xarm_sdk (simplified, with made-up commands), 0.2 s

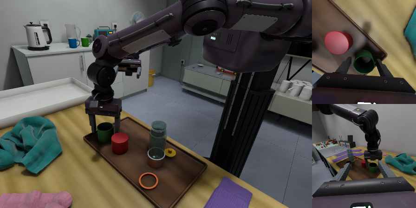R 463 -148 193, 33 93 -14, 94 -34 0, 85. L 577 8 43, 0 0 -100, 89 -45 0, 75. Base. Camera 622 545 427, -36 -81 -46, -93 37 7
right.set_servo_cartesian([462.5, -148.1, 193.0, -179.7, -82.1, 70.1])
right.set_gripper_position(657)
left.set_servo_cartesian([577.1, 8.3, 43.0, 179.8, 0.0, 63.3])
left.set_gripper_position(580)
base.move(0.0, 0.0, 0.0)

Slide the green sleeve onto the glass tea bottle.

right.set_servo_cartesian([462.4, -148.1, 193.0, -179.7, -82.1, 70.0])
left.set_servo_cartesian([577.7, 7.8, 43.0, 180.0, -0.1, 63.3])
left.set_gripper_position(270)
